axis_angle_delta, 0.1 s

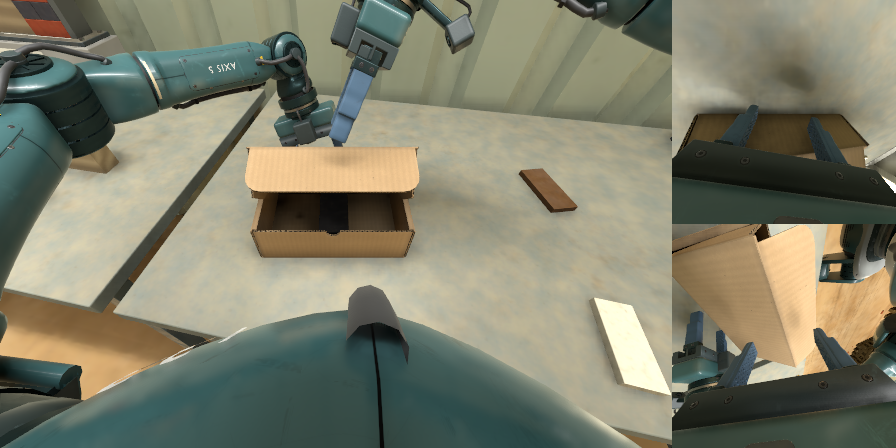R 423 36 1068, -37 34 -86, -93 -9 37, 80. L 537 78 894, -19 -32 -93, 11 -95 31, 70. Base. Head 6 51. Camera 105 8 1257, 62 7 -78, 11 -99 0

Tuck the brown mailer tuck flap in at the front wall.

right position: -0.5 0.0 -0.6; rotation: 0.16 -0.99 0.05 0.8
left position: -0.2 0.0 0.0
base: 0.0 0.0 0.0
head: 0.0 -0.1
